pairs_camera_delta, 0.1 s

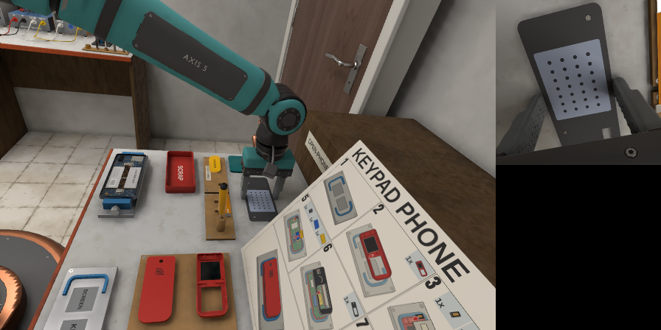R 29 70 670, -15 81 57, -98 -4 -21, 70. Camera 450, 15 -81 -57

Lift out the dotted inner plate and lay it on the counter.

position x=+0 y=+1 z=+1 grip=+10
